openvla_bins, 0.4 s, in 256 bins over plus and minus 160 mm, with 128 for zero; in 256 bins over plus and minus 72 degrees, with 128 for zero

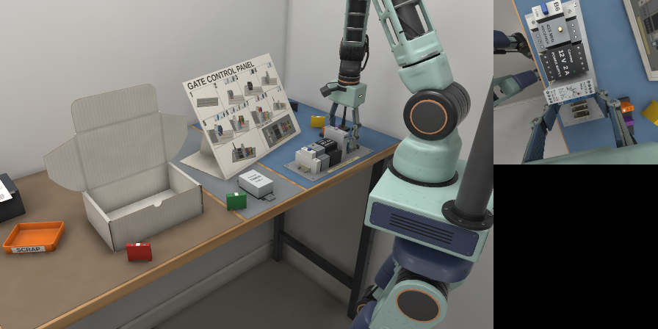R 302 -86 1295, 0 87 49, -65 -38 66, 75. Base. Camera 617, 0 -87 -49

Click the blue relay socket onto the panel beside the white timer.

127 139 133 128 128 128 118 128 128 128
